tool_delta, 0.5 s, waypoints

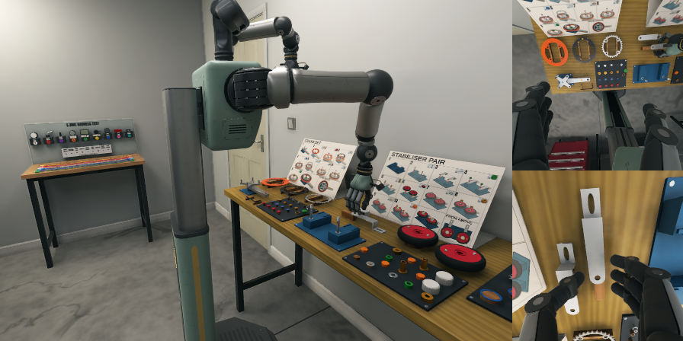R 414 437 1066, -5 100 3, -85 -3 -53, 37, tips 0 -28 145, 23 27 147, 0 26 147, -23 27 147. L 166 -34 1354, 0 100 0, 36 0 -93, 126, tips 0 76 145, 23 -74 147, 0 -74 147, -23 -74 147. Base. Camera 495, -1 24 97, 100 3 0

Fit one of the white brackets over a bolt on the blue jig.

R500499525500499499495t500504500i500497500m500496500r500496500 L500500500 B500500500
